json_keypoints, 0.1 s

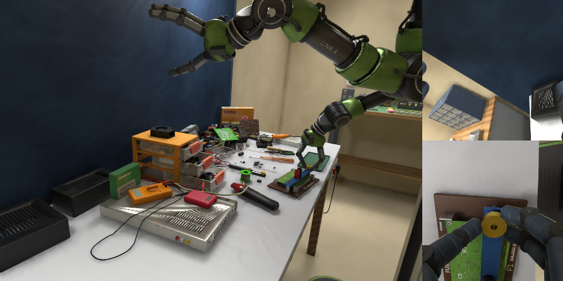R 302 -152 60, 0 0 -100, -100 6 0, 17, tips 0 -18 145, 12 17 147, -12 16 146. L 561 444 495, 93 35 -9, 12 -54 -83, 126, tips 0 75 145, 12 -74 147, -12 -74 147. Base. Camera 170 945 475, 45 -84 -30, -87 -49 3
{"right": {"points": [302.4, -152.4, 179.9, 320.8, -153.2, 59.8, 283.4, -150.9, 59.9], "thumb": [0.0, -18.1, 144.7], "index": [11.5, 16.5, 146.5], "middle": [-11.5, 16.3, 146.1]}, "left": {"points": [449.4, 401.4, 505.3, 570.3, 404.3, 433.9, 552.1, 482.8, 555.8], "thumb": [0.0, 75.2, 145.4], "index": [11.5, -74.1, 146.5], "middle": [-11.5, -74.1, 146.5]}, "base": [0.0, 0.0, 0.000]}

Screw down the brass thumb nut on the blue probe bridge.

{"right": {"points": [302.7, -153.0, 180.0, 312.8, -154.2, 60.0, 291.9, -151.0, 60.0], "thumb": [0.0, -7.6, 140.7], "index": [11.5, 7.0, 143.0], "middle": [-11.5, 7.8, 143.1]}, "left": {"points": [449.4, 401.3, 505.5, 570.3, 404.2, 434.0, 552.2, 482.7, 555.9]}}
